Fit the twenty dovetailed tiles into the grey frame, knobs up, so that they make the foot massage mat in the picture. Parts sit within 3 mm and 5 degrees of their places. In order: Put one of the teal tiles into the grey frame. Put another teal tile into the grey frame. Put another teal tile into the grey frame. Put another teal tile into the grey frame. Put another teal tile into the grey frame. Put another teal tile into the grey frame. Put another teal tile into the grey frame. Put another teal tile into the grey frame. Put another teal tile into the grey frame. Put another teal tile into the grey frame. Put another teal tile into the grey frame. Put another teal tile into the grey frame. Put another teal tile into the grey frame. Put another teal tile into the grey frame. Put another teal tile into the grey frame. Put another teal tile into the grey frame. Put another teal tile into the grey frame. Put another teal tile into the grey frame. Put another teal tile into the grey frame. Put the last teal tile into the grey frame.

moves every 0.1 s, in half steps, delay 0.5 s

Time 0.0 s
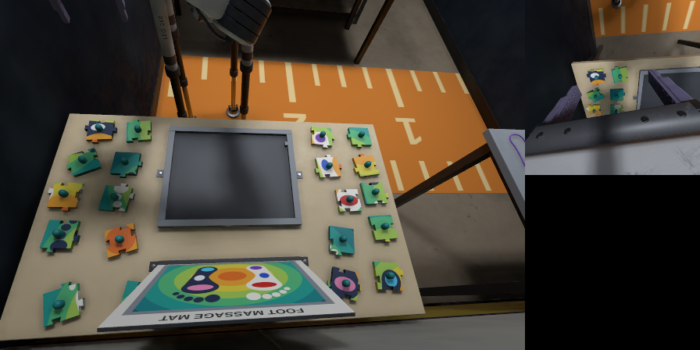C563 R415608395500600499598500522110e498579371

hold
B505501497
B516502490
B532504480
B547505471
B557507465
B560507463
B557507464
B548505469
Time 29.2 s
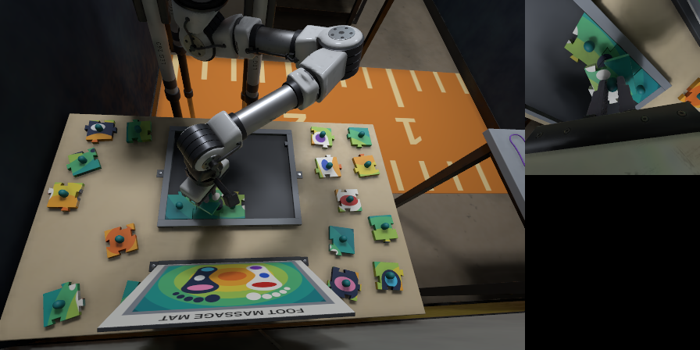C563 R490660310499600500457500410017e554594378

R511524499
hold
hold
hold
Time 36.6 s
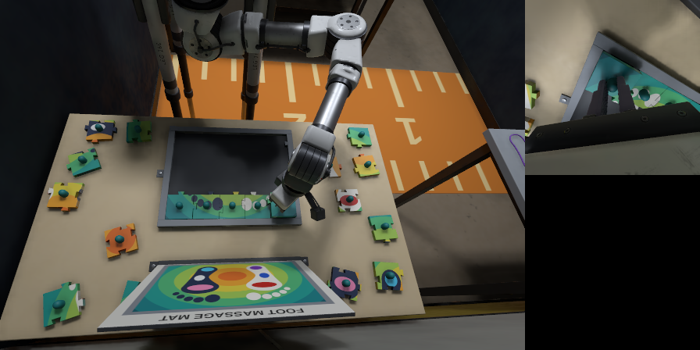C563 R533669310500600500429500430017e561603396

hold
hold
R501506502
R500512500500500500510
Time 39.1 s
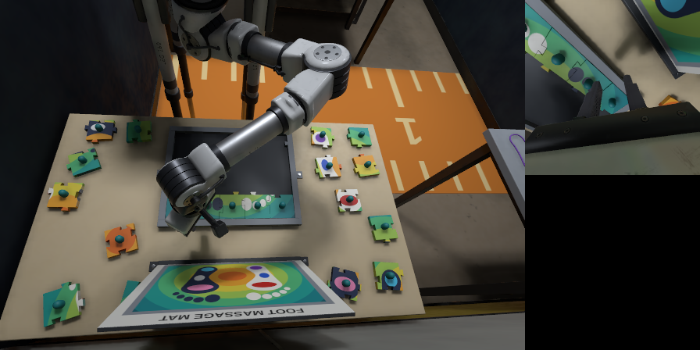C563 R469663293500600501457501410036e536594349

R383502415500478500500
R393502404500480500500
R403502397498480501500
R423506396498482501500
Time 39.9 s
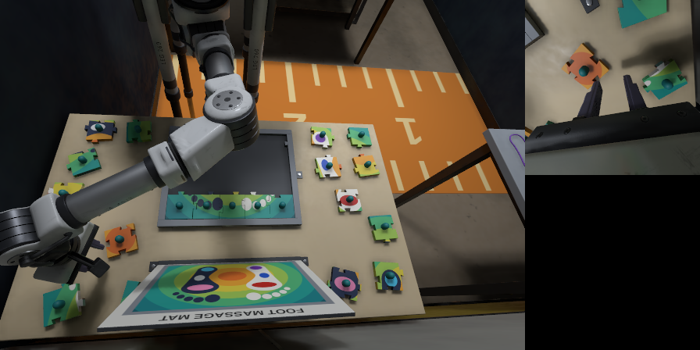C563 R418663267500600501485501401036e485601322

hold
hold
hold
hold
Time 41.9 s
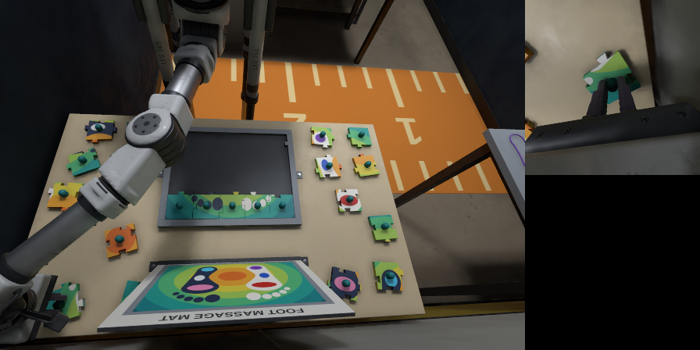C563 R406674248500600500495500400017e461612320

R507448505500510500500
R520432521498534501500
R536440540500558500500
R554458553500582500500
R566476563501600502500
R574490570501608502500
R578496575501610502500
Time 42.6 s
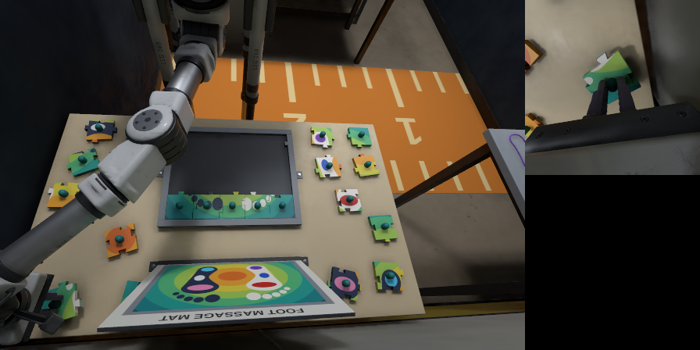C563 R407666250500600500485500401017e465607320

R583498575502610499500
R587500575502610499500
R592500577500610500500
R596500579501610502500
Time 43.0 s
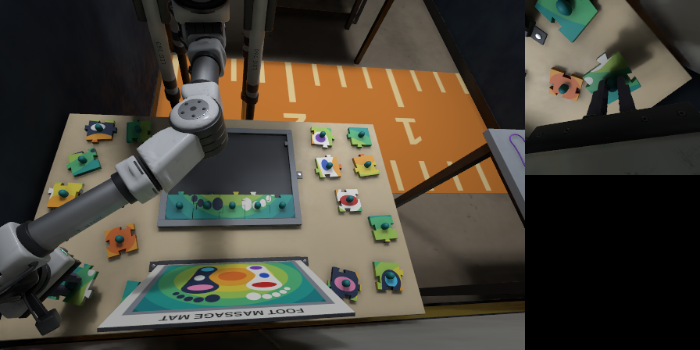C563 R420660261500600499429499430017e488601322

R603500580501608502500e613516564
R610500581502608499500e611520574
R617502582500604500500
R621500580500600500500
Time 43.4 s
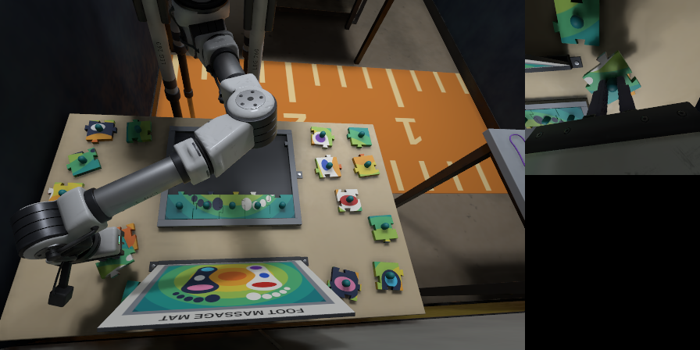C563 R440660278500600499400500508017e511600330

R625500578502594499500
R627500575502588499500
R628500572500578500500
R629502569500570500500
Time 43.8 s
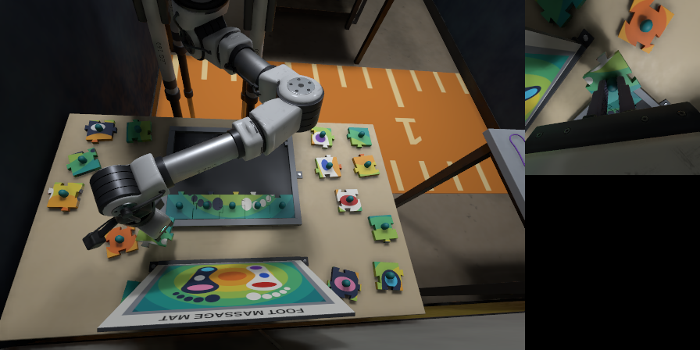C563 R459660292500600499426501567017e534603345

R632500566502562499500
R633502563502556499500
R633502559500548500500
R631506555500540500500
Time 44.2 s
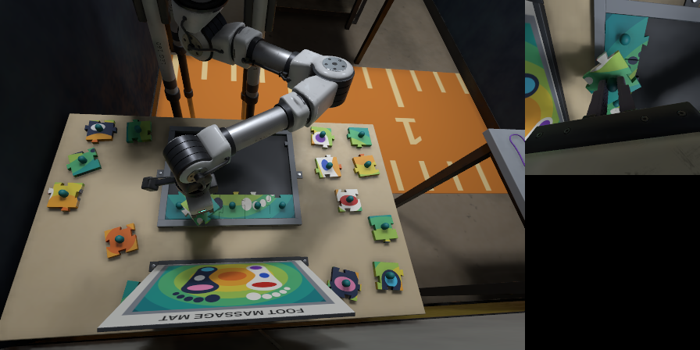C563 R484660308500600499477501597017e553607368

R617518546502530499500
R597534536502520499500
R563542522500510500500
R532538511500504500500
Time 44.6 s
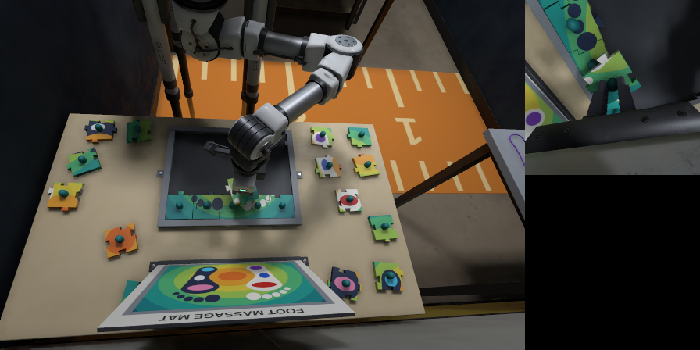C563 R511660320500600499517501599017e562613395

R511524504
hold
hold
hold
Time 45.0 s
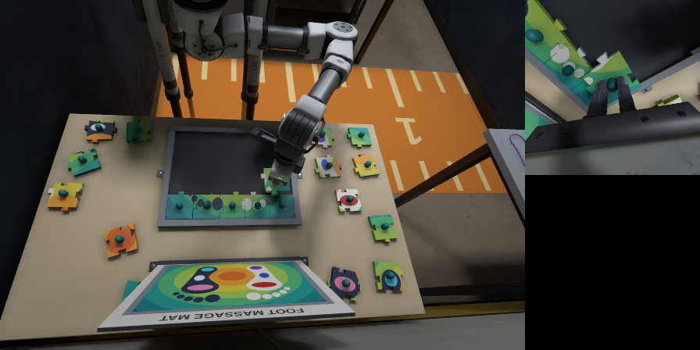C563 R530666328499600500532500595017e563618412

R500504500498500496500
R500508500
R500514500496500497500
R500518500
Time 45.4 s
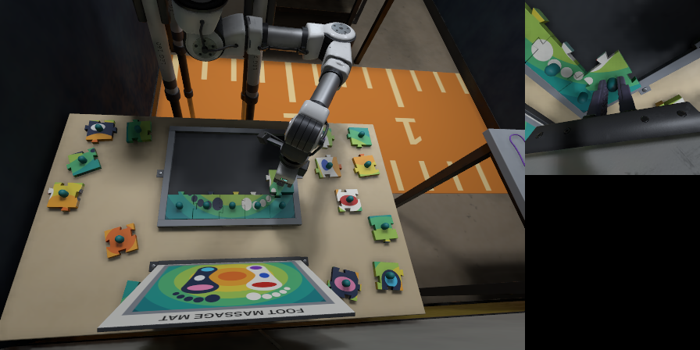C563 R532669328500600500533500594017e563620413

hold
hold
R500500500
hold
hold
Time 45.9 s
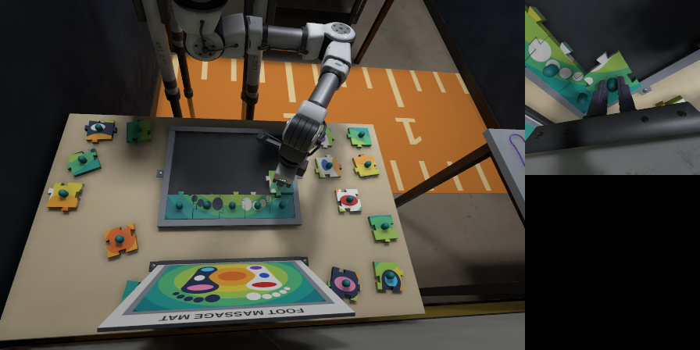C563 R532671328501600499533501594017e563621414

R500506500
R500512500502500499510
R500512500502500499509
hold
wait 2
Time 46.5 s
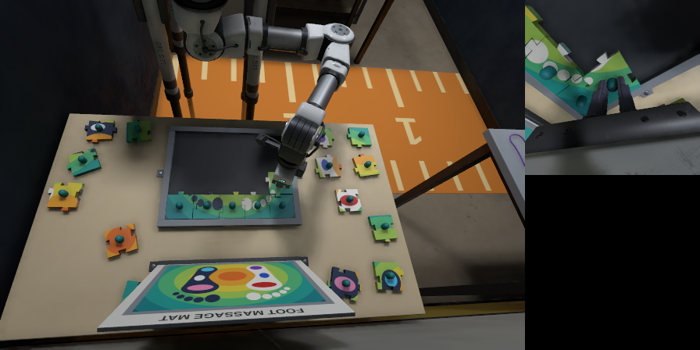C563 R532673328501600498533501594017e563621414

hold
R502494499498500501510
R504476498e499496498
R514454497500498500500e501486497
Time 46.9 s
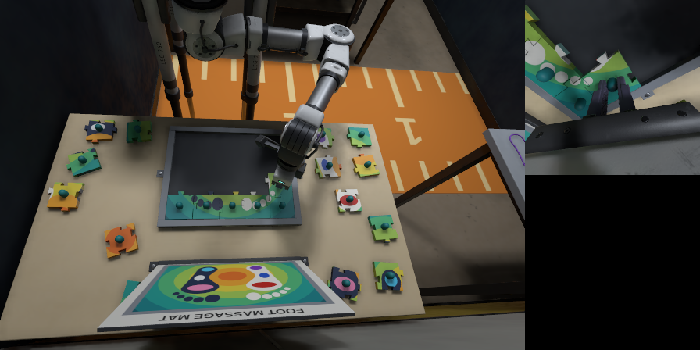C563 R532674328502600499533500594026e563622413

R549446491501492502500
R588452484501486502500
R619470478501480502500
R629488475502478499500
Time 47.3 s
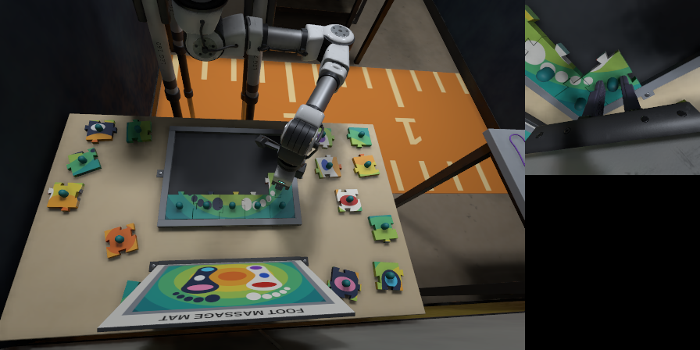C563 R532671328501600498533501594028e563621414

R634500473500476500500
R632502474500476500500
R619506478500480500500
R598512482500484500500
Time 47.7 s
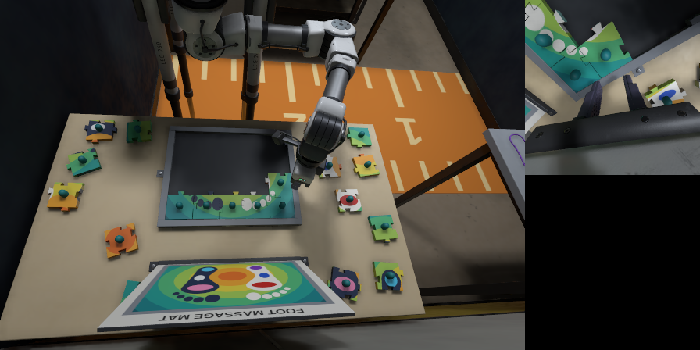C563 R547663325500600499525501597036e563617414

R569518485500488500500
R542520490499492498500
R520514495
hold
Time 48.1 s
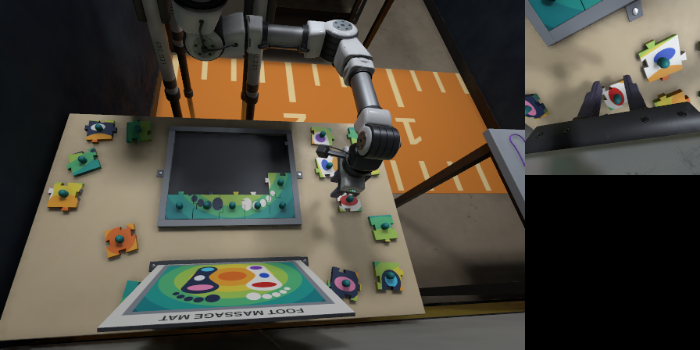C563 R573663320500600500509500600036e563616410

R502502499
hold
hold
hold
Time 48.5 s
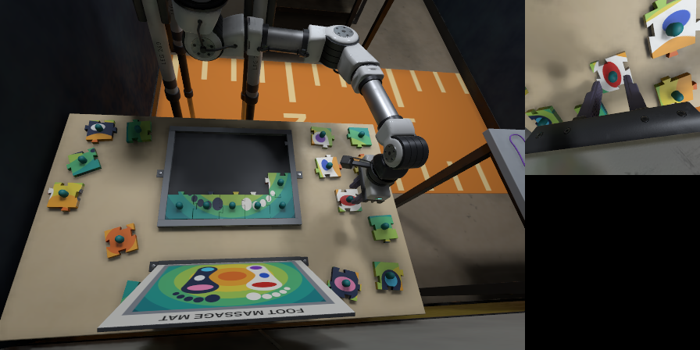C563 R583666318500600500503500600036e563617406

R500522500
R500542500500500500491
R500544500
R500530500
hold
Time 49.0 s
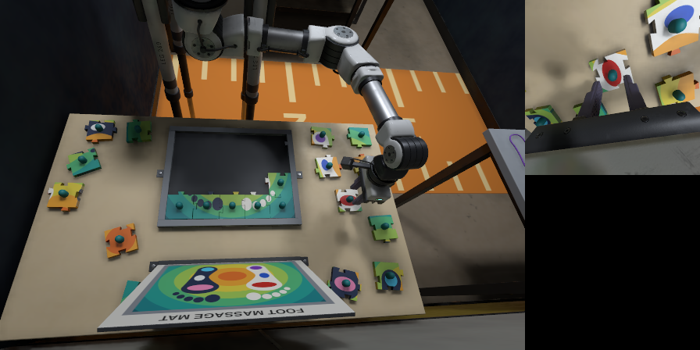C563 R584666318500600500503500600036e563617406

hold
R500500500
R500500500500500500473
hold
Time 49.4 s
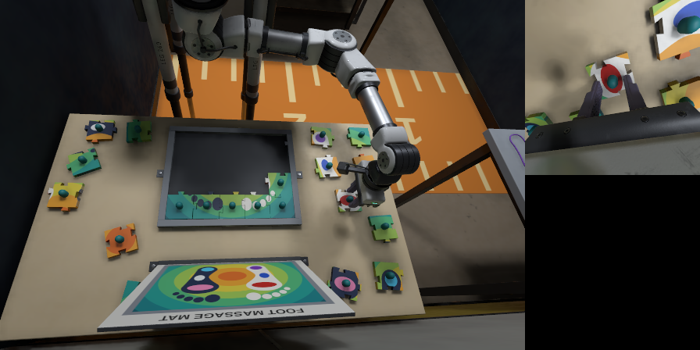C563 R584674318500600500503500600036e563621407

hold
hold
hold
hold
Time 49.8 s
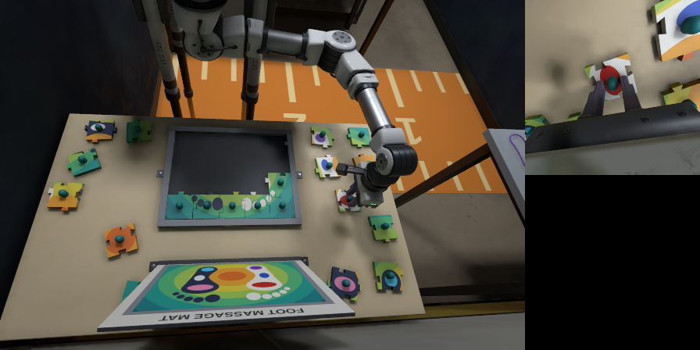C563 R584674318500600499503500600018e563621407

R496474500
R487448502
R460430505
R427434510e500478513
R402454514e499486521
R387480517503502501500e499494516
R380498516
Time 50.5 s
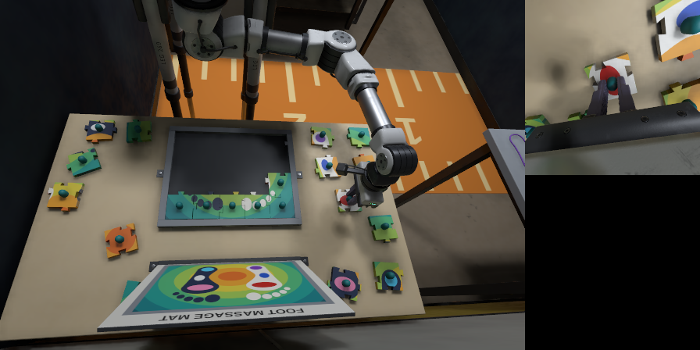C563 R583671318500600499503501600017e564619407

R379498514
R378500517
R378500517
R378502517
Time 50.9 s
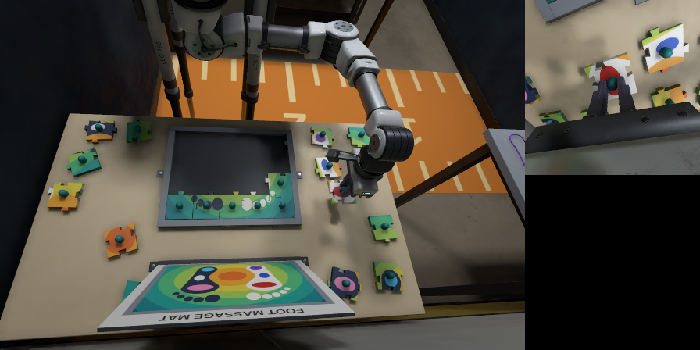C563 R568660320501600499503501600017e563615411

R382506515501502502500
R390518513
R407532511e502518468
R437542507
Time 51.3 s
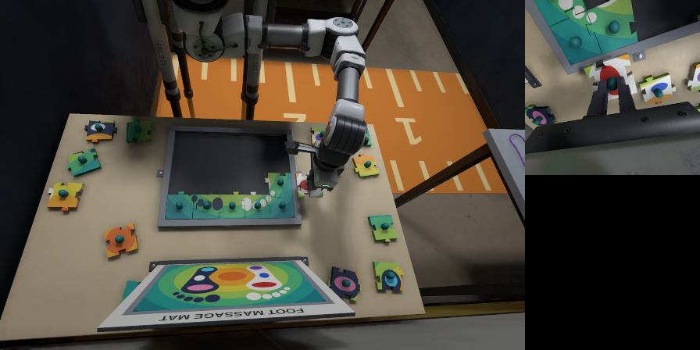C563 R544660323501600500504500600017e563614411

R464540505
R487526502
R496508500
hold
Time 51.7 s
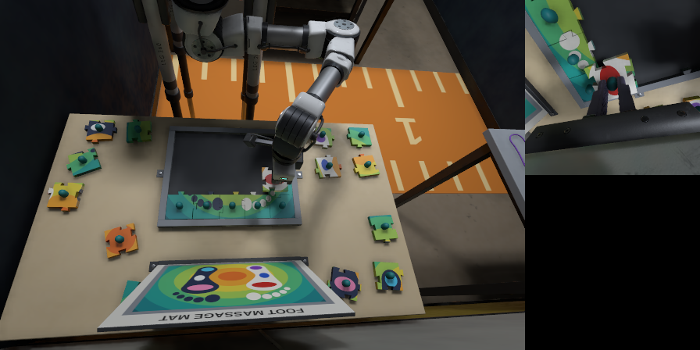C563 R521662326501600500505500600017e563615405

R500500500
hold
hold
R500502500500502500500
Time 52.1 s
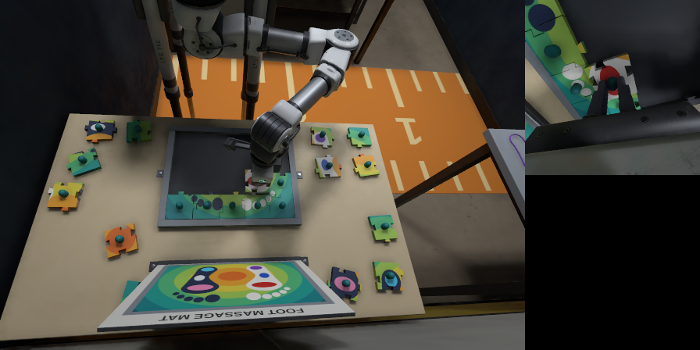C563 R515669327500600500505500600017e563618403

R501506497
R501512497
R500516500
R500512500
R500510500
hold
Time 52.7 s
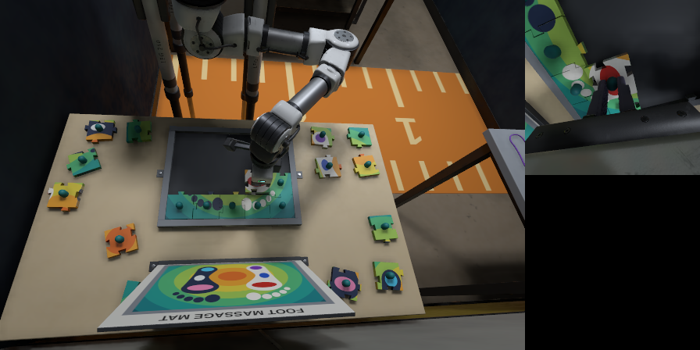C563 R514670327500600500506500600017e563618403

R500510500500500500500
hold
hold
R500498500
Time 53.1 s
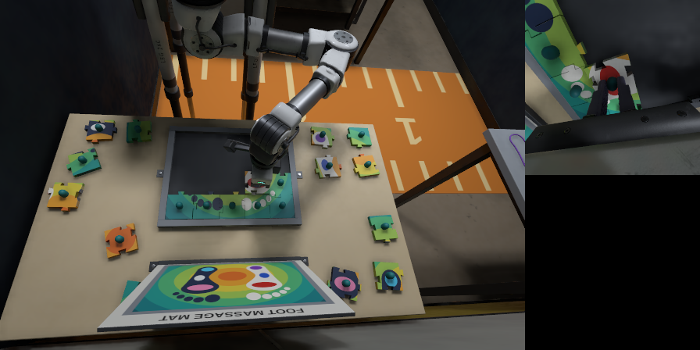C563 R515671327500600500506500600017e563619403

R500488500
R498486501
hold
R500498500
hold
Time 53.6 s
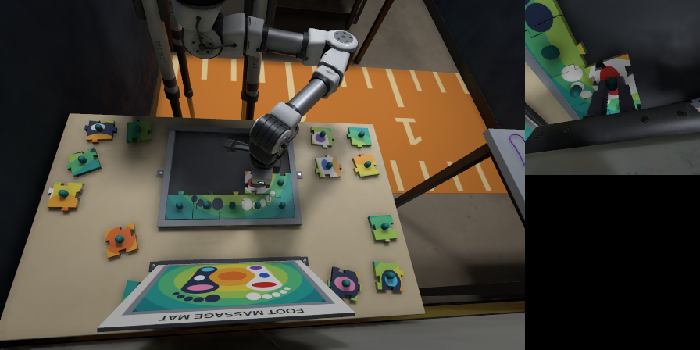C563 R515671327500600500506500600017e563619404

hold
hold
R500506500
R499510498
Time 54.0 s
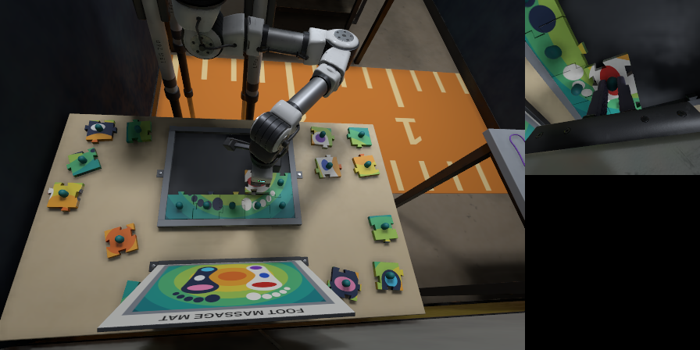C563 R514669327500600500506500600017e563618403

R500512500
R504508503
R502506504
R497504504
R498504501
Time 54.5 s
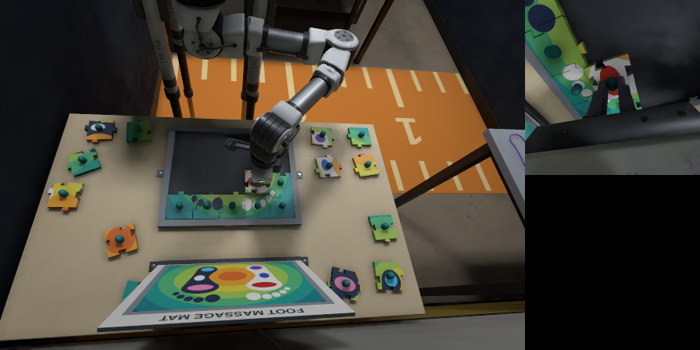C563 R514670327500600500506500600017e563618403

R500504500
R501504497
hold
R500500500
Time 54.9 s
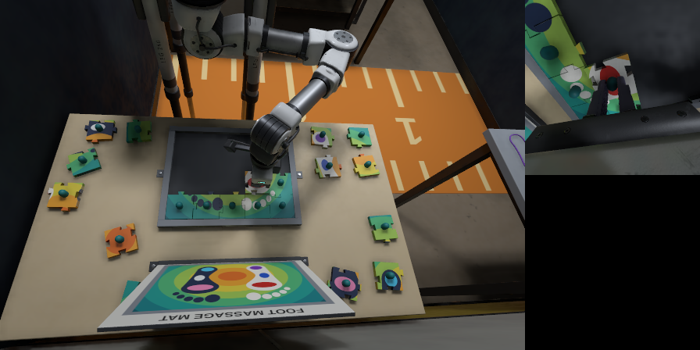C563 R514671327500600500506500600017e563619404

hold
hold
R500506500
R500512500500500500510
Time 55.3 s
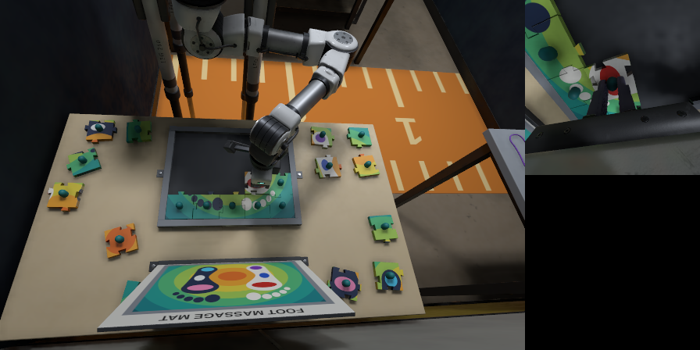C563 R514672327500600500506500600017e563619404

R500512500500500500509
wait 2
R500496500500500500509
R496474497500500496500
R488452490500500491500
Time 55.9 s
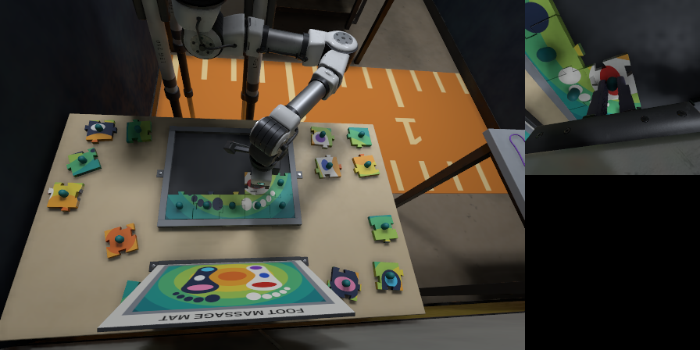C563 R515674327500600500506500600025e563620404

R453446470500500487500
R418456448500498487500
R391474434500496487500
R382490430500496487500e442470341
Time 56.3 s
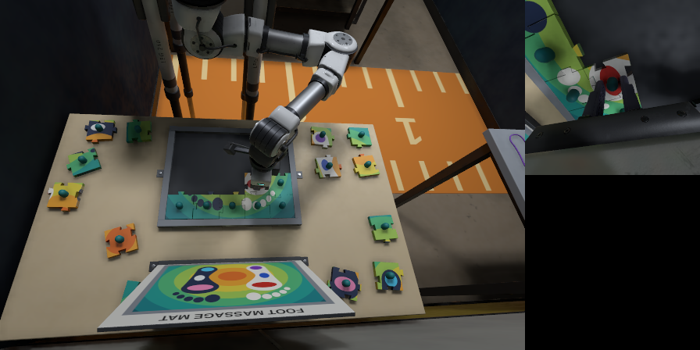C563 R514673327500600500506500600026e563619403

R378498427500496487500e427482342
R379500424501496488500e412480352
R379500424499496489500e395454367
R381500424498498487500e384450381
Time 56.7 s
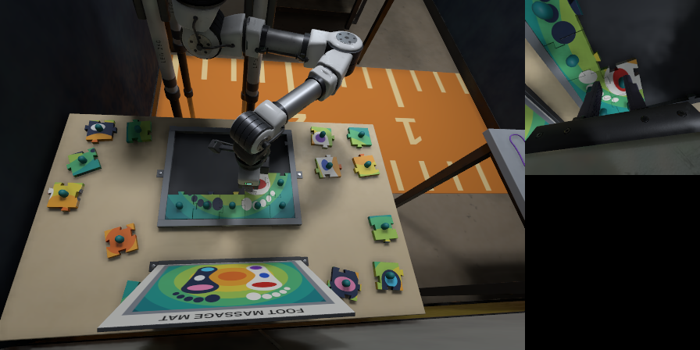C563 R503663320509600500505500600036e559609382

R383498420498498487500
R388500415501496488500
R394500406499496489500
R403500397499498489500
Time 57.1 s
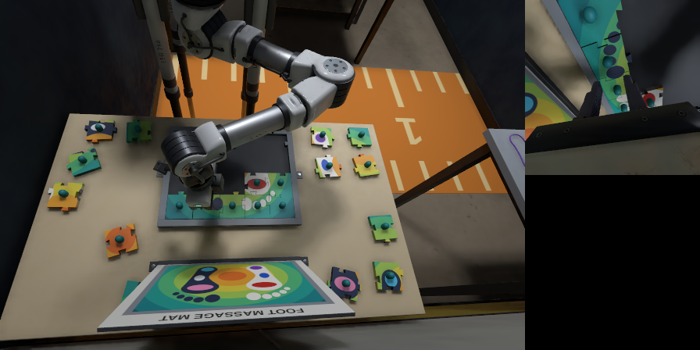C563 R479663305518598501502499600036e541603352

R424502384498498492500
R448504374498496496500
R483508378
R509512394498498501500
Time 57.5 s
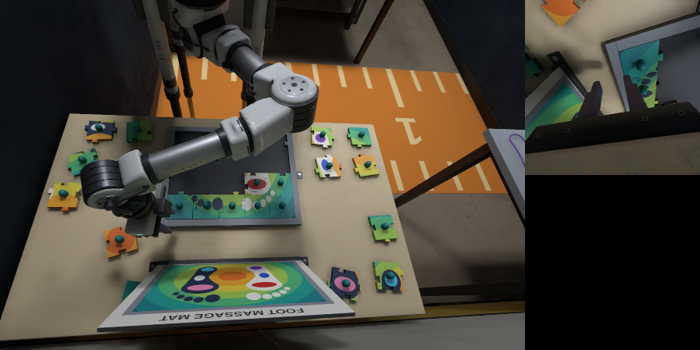C563 R455662289527596501499499600036e515599331

R524520423
R523524453
R518518478498500501500
R509508491
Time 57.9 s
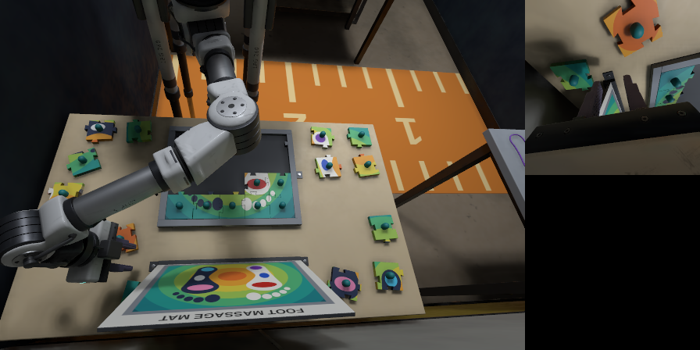C563 R440662265531595502496500600036e490603322

hold
hold
hold
hold
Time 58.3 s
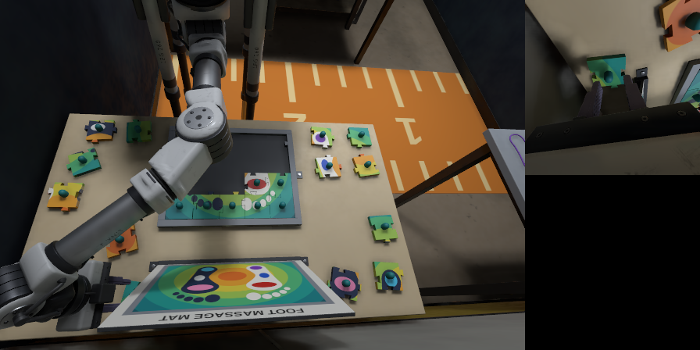C563 R443666252531595502496500600036e484606320

R509520500
R515540499500500500491
R518542500
R511528499
R504514500
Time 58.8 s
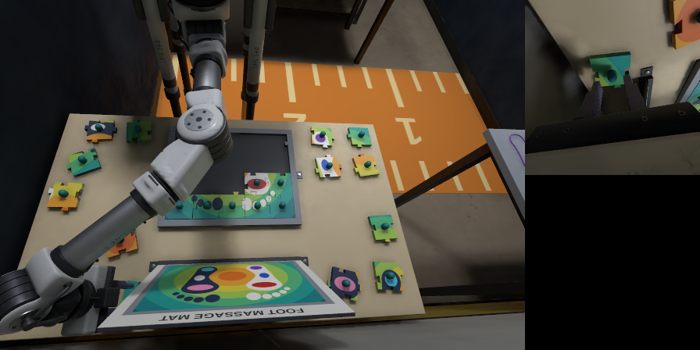C563 R444666251531595501495500600036e484607320

hold
hold
R500498500500500500473
hold
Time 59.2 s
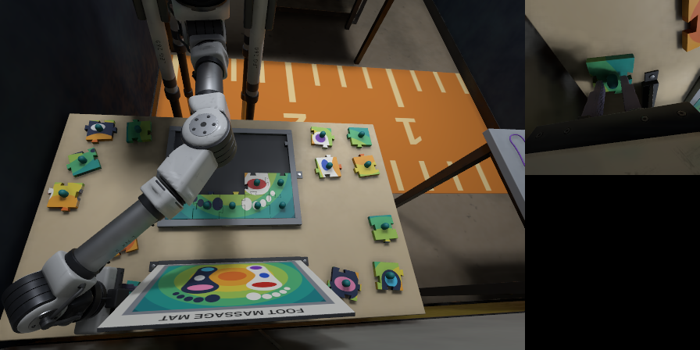C563 R447673251531595501495500600027e486610320

hold
hold
hold
hold
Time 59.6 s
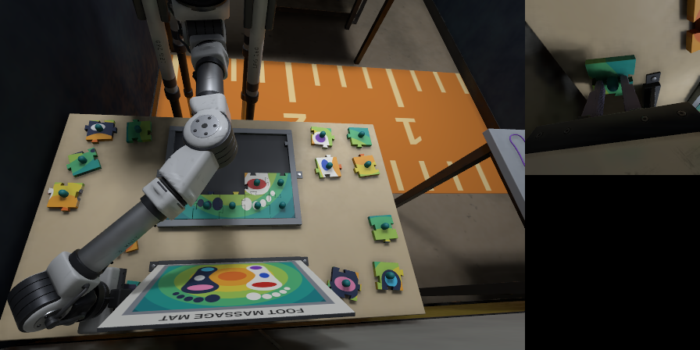C563 R447674251531595501495500600017e486610320

R498474501500502500500
R488446504500508500500
R454428514500526500500
R418432533501544502500
R407456565500558500500
R427482595500564500500
R479498618501564502500
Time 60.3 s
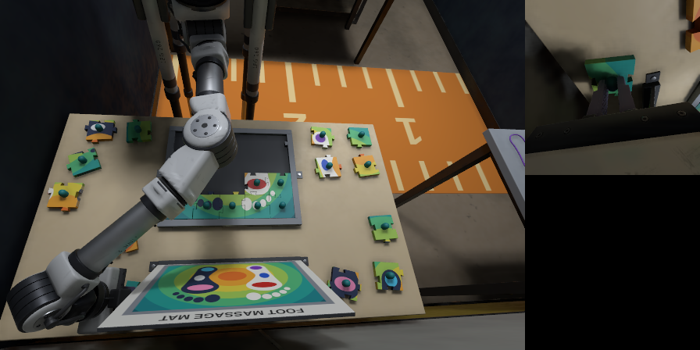C563 R446671251531595501496500600017e486607320

R531500623503562501500
R575498617503558501500e640484550
R593500610503554501500
R607502601503548501500
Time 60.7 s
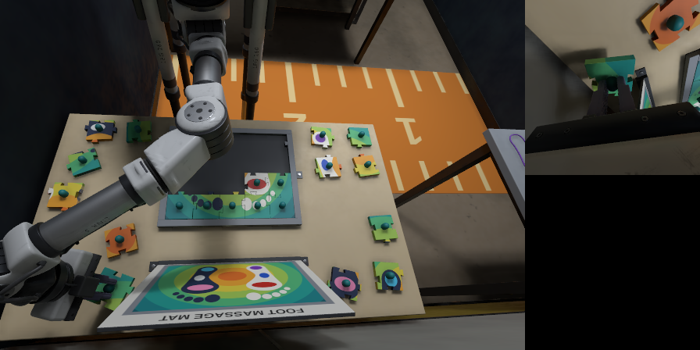C563 R431660260530595491528501596017e487600322

R614502593503546501500
R619500585503542501500
R622500582503538501500
R625500578502534499500
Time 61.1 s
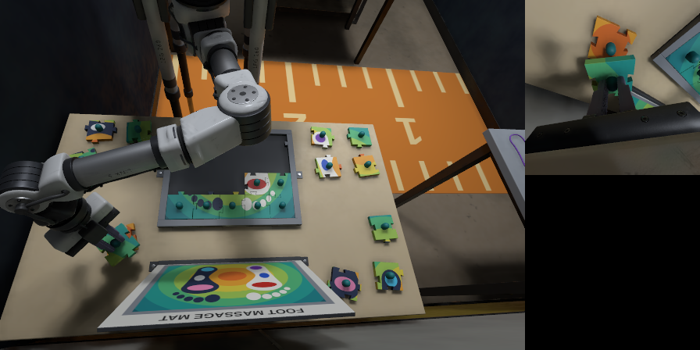C563 R438659284523595479566500575017e513596331

R627500575500530500500
R630500571500528500500
R633500567500524500500
R635502564502520499500e552544691
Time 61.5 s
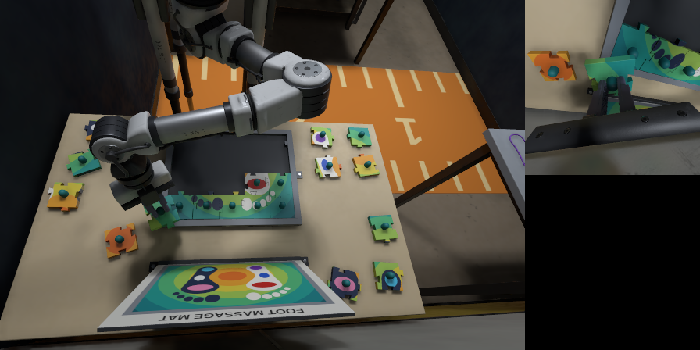C563 R461660303515595474586500551017e540595353

R634502560502516499500e528546685
R623502552500512500500e505540661
R607504543500508500500e492528632
R579510527
